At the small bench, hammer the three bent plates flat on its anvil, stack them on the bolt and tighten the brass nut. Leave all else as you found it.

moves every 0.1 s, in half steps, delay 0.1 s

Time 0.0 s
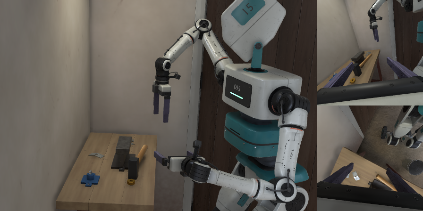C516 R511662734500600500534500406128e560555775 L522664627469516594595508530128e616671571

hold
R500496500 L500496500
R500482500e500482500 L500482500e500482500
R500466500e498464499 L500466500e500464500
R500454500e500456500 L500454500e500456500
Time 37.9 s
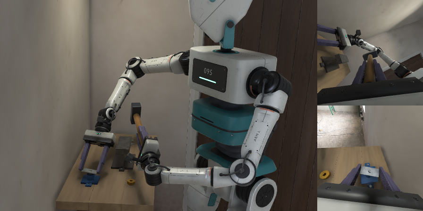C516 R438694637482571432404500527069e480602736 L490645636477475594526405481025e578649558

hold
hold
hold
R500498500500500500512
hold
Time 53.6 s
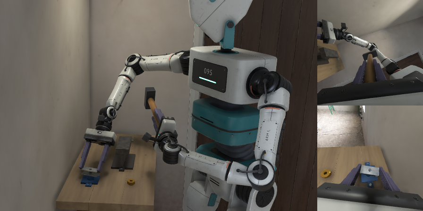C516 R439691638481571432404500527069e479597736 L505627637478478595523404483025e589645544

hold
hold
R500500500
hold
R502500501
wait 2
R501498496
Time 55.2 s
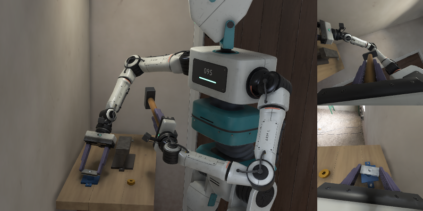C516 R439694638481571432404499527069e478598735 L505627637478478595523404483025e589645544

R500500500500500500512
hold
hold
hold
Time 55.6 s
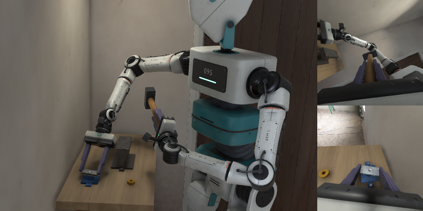C516 R439694638481571432404499527079e478598735 L505627637478478595523404483025e589645544

hold
R502500501
R502494501500500500505
R502460501504500499500e503474511
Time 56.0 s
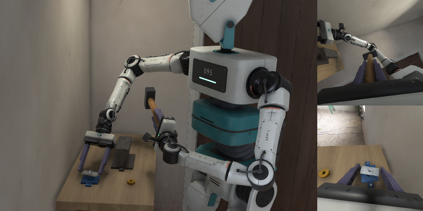C516 R439694638481571432404500527086e478598735 L505627637478478595523404483025e589645544

R501420503508498501500
R505404518514496502500
R511412539520496502500
R518438567523496501500
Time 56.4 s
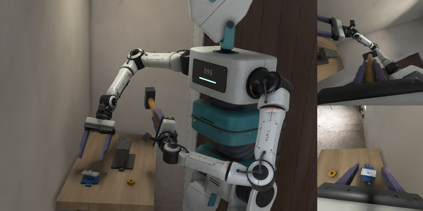C516 R440675642481577440403495525086e483589743 L505627637478478595523404483025e589645544

R526468590525494500500
R528488603525492500500
R528498608525492500500
R528502608523494499500
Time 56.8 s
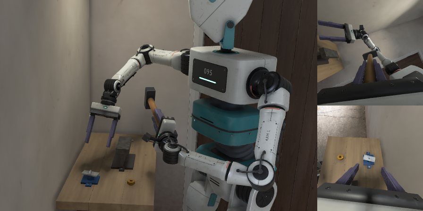C516 R444671661482586453402491520086e491587752 L505627637478478595523404483025e589645544

R529502606523494499500
R529504606525492500500
R528504608525492500500
R528502608526494498500e559500525
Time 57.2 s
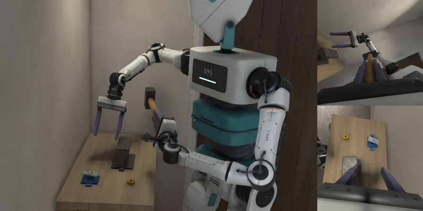C516 R451672688484594470402487512086e508585762 L505627637478478595523404483025e589645544

R527500607524494497500e557504520
R527502607524492497500
R528502608525492495500
R528500608527494496500
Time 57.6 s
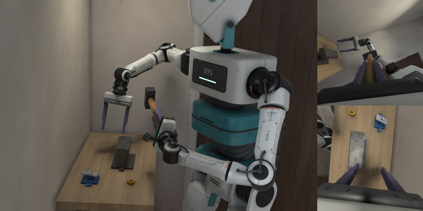C516 R456672712487598487401488505086e521585767 L505627637478478595523404483025e589645544

R528500608526494498500
R529500606524492497500e548492509
R527500607525492495500e544494508
R528504608525494495500e535490503
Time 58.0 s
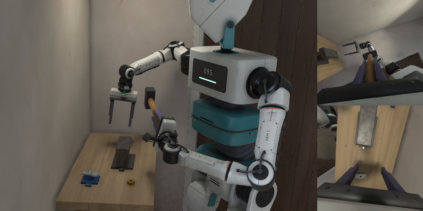C516 R462672736490599505401490497086e531583769 L505627637478478595523404483025e589645544

R527512605525494495500e528484503
R524532594523492493500e508486501
R519558578523494493500e482494498
R513582550525494493500e451506495
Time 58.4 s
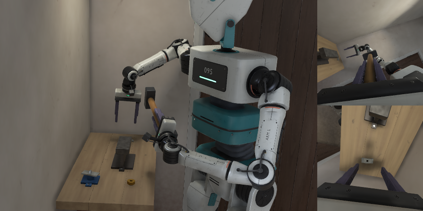C516 R467678755493598519401495491086e535580769 L505627637478478595523404483025e589645545

R505592523523494495500e422514488
R502586507516494497500
R501568503509496499500
R502538501
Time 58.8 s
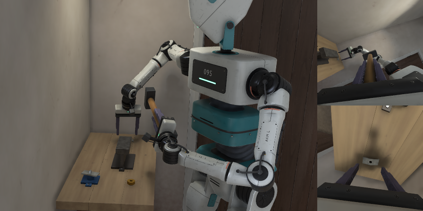C516 R468698760495594534401500486086e518583766 L505627637478478595523404483025e589646544

hold
hold
R501498498
hold
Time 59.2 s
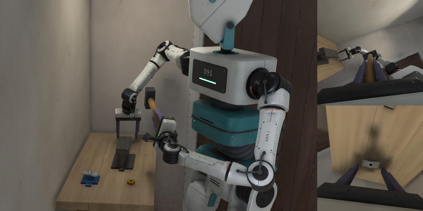C516 R468700760495594534401500486086e516583766 L505627637478478595523404483025e589646544

hold
hold
R501500498
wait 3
R500510500500502500500
R500522500500502500472
R502516501
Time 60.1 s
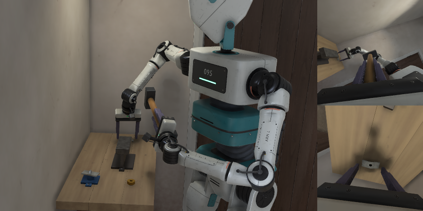C516 R468701760495594534401500487086e515584765 L505627637478478595523404483025e589646544

R502504501
hold
R500500500
hold
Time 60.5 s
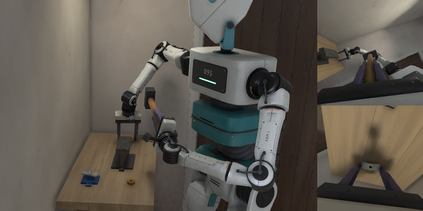C516 R468703760496594534401500487068e514584765 L505627637478478595523404483025e589646544

hold
hold
R500456500
R501412498500502500500
R504394495
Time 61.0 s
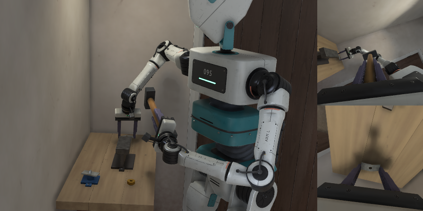C516 R468694759496594533401500487068e520582767 L505627637478478595523404483025e589646544

R502396488502502501500e551488510
R501410465503504499500e524498504
R502430435501504498500e497504501
R502456415501504498500e466510493
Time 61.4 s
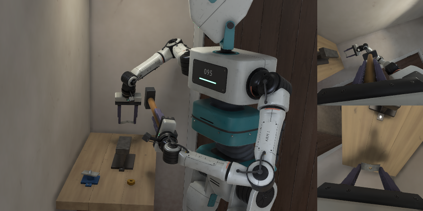C516 R468674752497594534401500490068e527581768 L505627637478478595523404483025e589645544

R500480401
R502496396501502498500
R500496395500504500500
R502500396
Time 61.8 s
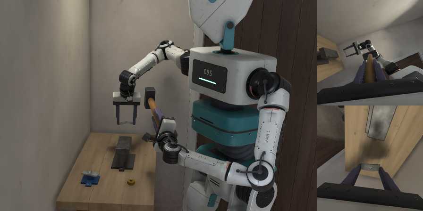C516 R468672732497594535400500491068e516582765 L505627637478478595523404483025e589646544

R502500396498502499500
R502500396498502499500
R501502398500504500500e412516440
R501508398e413512430
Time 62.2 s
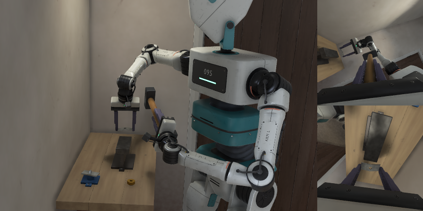C516 R469672706498594535400500494068e492588752 L505627637478478595523404483025e589646544

R501514404497502501500e425512426
R502530435497502501500
R502540469498502499510
R501528490
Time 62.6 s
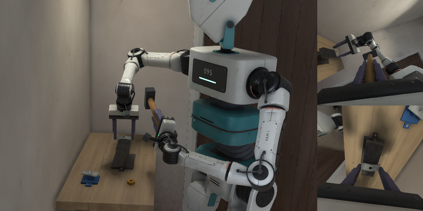C516 R469678692499594535400500496068e480591739 L505627637478478595523404483025e589645544

R501510498
hold
hold
hold
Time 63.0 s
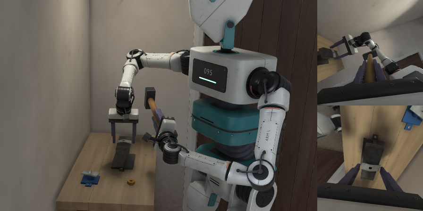C516 R469679691499594534400500496078e479591739 L505627637478478595523404483025e589645544

R501498498497500501500
R500500494485500500500
R501502490471500499500
R503502490463500499500
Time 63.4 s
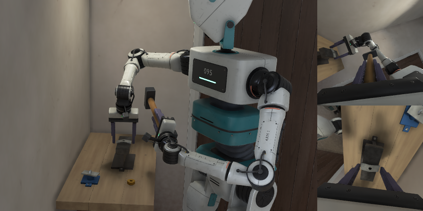C516 R469680690499597524400500496078e484590744 L505627637478478595523404483025e589645544

R501502490463500499500
R501500492463500499500
R502500492463500499500
R502498492463500499500
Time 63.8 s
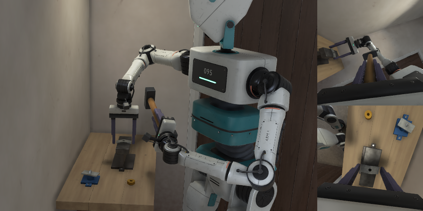C516 R469680689501600499400501496078e494587753 L505627637478478595523404483025e589645544

R501496492463500499500
R501496492463500499500
R502496492463500499500 L496492505
R501496496462500500500 L472512529512494502500
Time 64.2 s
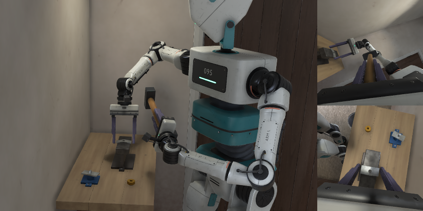C516 R470679686502594467400501495078e509583763 L504627638478478595523404483025e589646545

R500496500464500501500e543498518 L446534556508488502500
R499496502465500499500 L434548569506484502500
R500496500463500499500 L434546567508484502500
R503496499463500499500 L435544565508484502500
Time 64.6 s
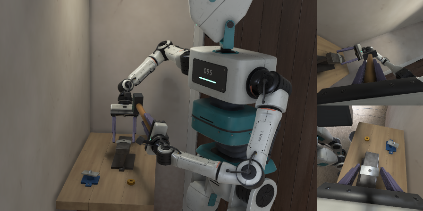C516 R470679687503582443400501496078e517583766 L490638650467482593524403490025e581650556

R501496498465500499500 L440538563507486504500
R501496498479500502500 L466518542
L493498517
hold
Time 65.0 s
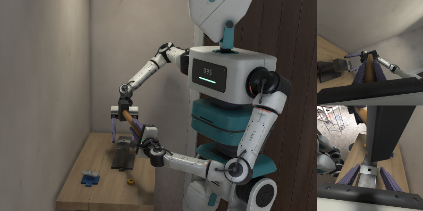C516 R469678687503571430400500496078e519585766 L481646659460485591523403494025e576652564

R503498499500498500480 L504484499513500504500
hold
R501500498 L503488503513500506500
L504488501512502508500
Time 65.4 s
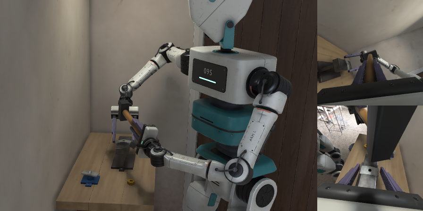C516 R469678687503571430400500495069e519585766 L482646659460484590524403494025e576652565

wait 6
L504486501
hold
L503486503
hold
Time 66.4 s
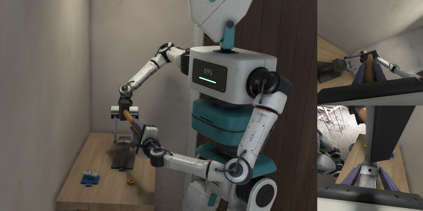C516 R469678686503571430400500495068e519585766 L482645659461484591524403494025e576652565

hold
L503642499466500487500
L502746492437500474500
L499574489488498492500
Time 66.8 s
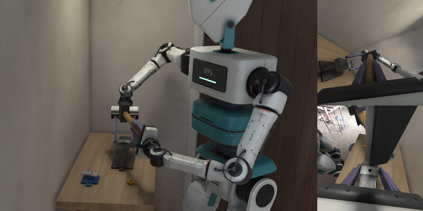C516 R470678686503571430400500495071e519585766 L482665660461505592516402512027e573650563

L499362496544496514500
L494320504538498519500
L504410499530504518500
L506642500471502485500
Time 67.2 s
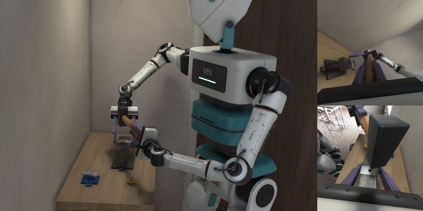C516 R470678686503571430400500495068e518585766 L482645659461483591526404493025e576652566

L501734492437498474500
L504540495496500499500
L510360503543500516500
L496316507536502518500
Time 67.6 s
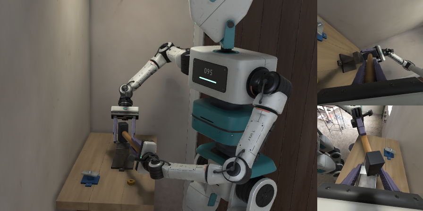C516 R470678686503571430400500495068e519586766 L482665659458499591516402507025e576651562

L500400500532504519500
L504636501473500485500
L501728496440498472500
L503538497496502499500
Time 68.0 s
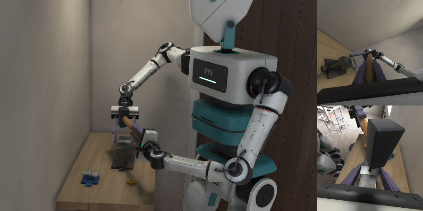C516 R469678687503572431400500496069e518585766 L482666659460506591516402513026e574650563

R502498501498500499500 L504492499507498498500
L498478508492502499500
hold
hold
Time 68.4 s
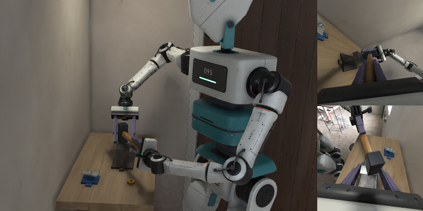C516 R470679687503572430400500496069e518585766 L482666658460502591517402510025e575651563

hold
R500500500500500500504 L499452502517500507500
L499410504528500511500
L498374506537502516500
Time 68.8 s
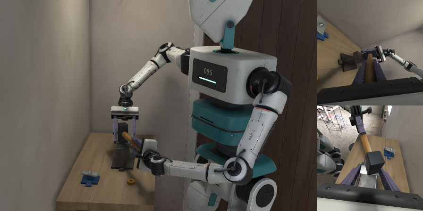C516 R469679686503571430400500496069e518585766 L482663658458502591516402509025e575650562

L504384508539504517500
L504428506527502513500
L501468503
L502488501
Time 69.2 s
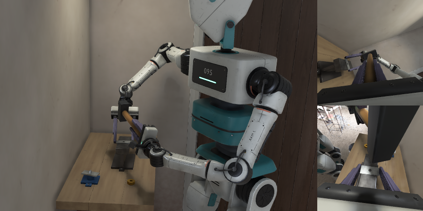C516 R469679687503572430400500496069e518585766 L481645659460484590524403494025e576652564

hold
hold
hold
hold
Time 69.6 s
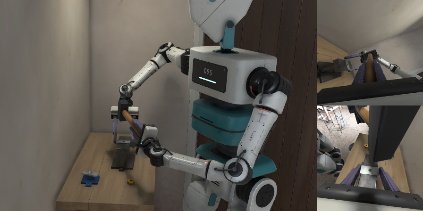C516 R469679687503572430400500496069e518585766 L481645659460485590524403495025e576651564

L504642501469502486500
L508748496439502474500
L504576493487500494500
L497356501543494512500
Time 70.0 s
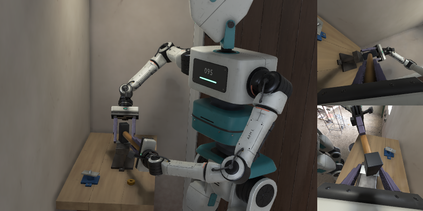C516 R470678686503572430400500495069e518585766 L482667659460499592517402506025e576652566

L494316504539498521500
L504384499
R500500500
L496486499
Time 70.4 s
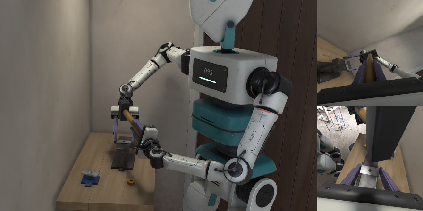C516 R470678687503571430400500496069e518585766 L482647659460485591523403494025e576652566

R497496497 L506470500517504507500
R487478475502504501500 L521442492520516509500
R472462451502508501500 L530414478520524509500
R454470428499512502500 L535398469522526509500
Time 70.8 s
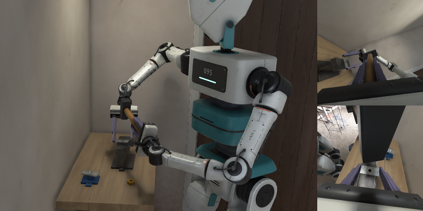C516 R466674681501572431400500499069e516585766 L485638656469483594523403490025e573648560

R448490418500512500500 L534410471521524507500
R445502415500514500500 L520440483518514504500
R445504415499514502500 L506472494
R446504413499514502500
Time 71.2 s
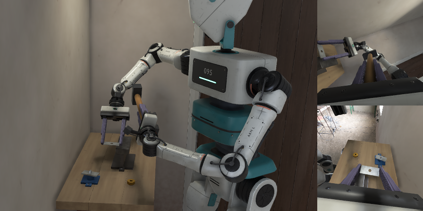C516 R455674663495572431400500508069e500586758 L489627652481479596523404483025e570645556

R446504413499514502500
R445510415499516502500 L504488501514502502500
R448520420500516500500e430510436
R457546438500514500500e437510434 L502488501
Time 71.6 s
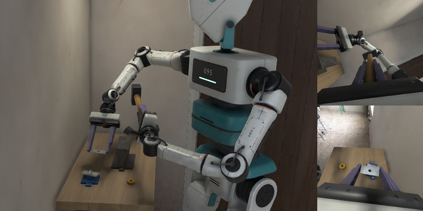C516 R443677644487572432402501519069e485589745 L489627652481479596523404483025e570645556

R469566459499514502500
R485570481499510502500 L502488501515500500500
R496558499499506502500
R499534504
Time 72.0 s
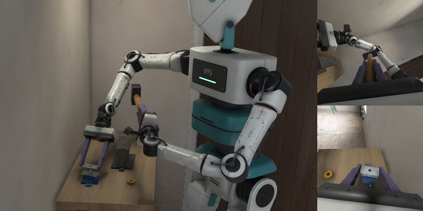C516 R439690638482571432403500526069e477595735 L489627652480478596522404483025e571645556

R501512504502502501500
hold
hold
hold
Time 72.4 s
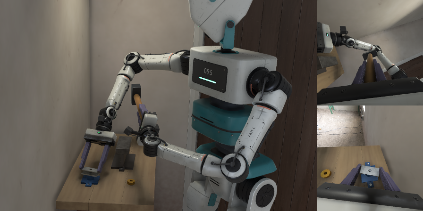C516 R439692638481571433404499527069e477594734 L489627652480478596522404483025e571645556

hold
L502490501
hold
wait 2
R499500497
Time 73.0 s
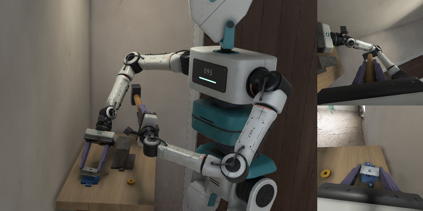C516 R439692638481571433404499527069e477594734 L489627652480478596522404483025e571645556

R497498495
R499504497
R500508500
R502508501
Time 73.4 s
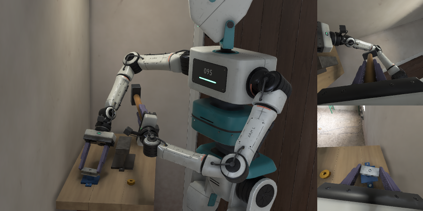C516 R438693637481572433404500527069e476595734 L489627652480478596522404483025e571645556

R501504498
R501502498
hold
hold
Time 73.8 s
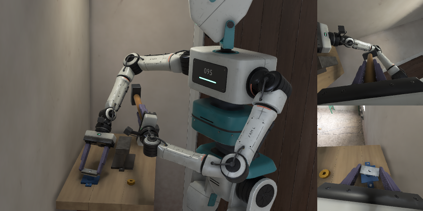C516 R439693637481572433404500527069e476596733 L489627652480478596522404483025e571645556

hold
Re506512506
hold
Re515524513
hold
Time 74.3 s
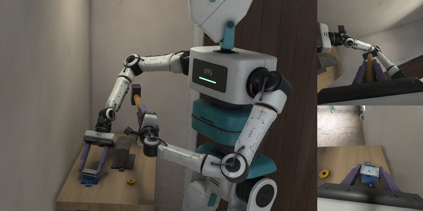C516 R439693637481572433404500527069e477597734 L489627652480478596522404483025e571645556

Re513522511
Re517530512
Re519530512
Re516526509
